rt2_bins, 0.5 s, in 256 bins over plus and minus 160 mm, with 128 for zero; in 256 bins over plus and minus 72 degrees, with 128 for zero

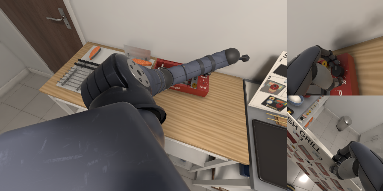R 417 -375 334, -16 14 -98, 73 -65 -21, 0, tips 15 39 124, 21 54 125, 4 50 126, -13 46 121, -27 50 109. L 594 484 83, -3 1 -100, -24 -97 0, 33, tips 14 -20 124, 24 -69 125, 5 -69 125, -10 -43 56, -22 -41 51. Base. Head 73 56. Camera 72 67 646, 17 53 -83, 95 -30 0

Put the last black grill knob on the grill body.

0 128 128 128 128 128 128 255 128 128 128 128 128 128 128 128 128 128 128 128 128 128 128 127 128 136 128 128 128 149 129 127 128 128 126 128 128 126 128 128 129 132 128 129 132 128 128 128 128 128
